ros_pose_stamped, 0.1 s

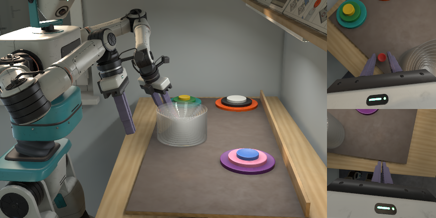R 375 -240 171, 25 0 -97, 1 -100 0, 5. L 432 234 65, 28 35 -89, 78 -63 0, 43. Base. Camera 597 -1339 603, -11 94 -32, 99 11 -2
right_pose: {position: {x: 0.3752, y: -0.2397, z: 0.1713}, orientation: {x: -0.992, y: -0.004, z: -0.125, w: 0.002}}
right_gripper: {position: 0.0054}
left_pose: {position: {x: 0.4321, y: 0.2344, z: 0.0645}, orientation: {x: -0.878, y: -0.419, z: -0.209, w: 0.099}}
left_gripper: {position: 0.0432}
base: {forward: 0.0000, left: 0.0000, turn_left: 0.000}

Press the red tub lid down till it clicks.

right_pose: {position: {x: 0.3754, y: -0.2399, z: 0.1711}, orientation: {x: -0.992, y: -0.004, z: -0.125, w: 0.002}}
right_gripper: {position: 0.0077}
left_pose: {position: {x: 0.4320, y: 0.2339, z: 0.0645}, orientation: {x: -0.890, y: -0.424, z: -0.149, w: 0.072}}
left_gripper: {position: 0.0092}
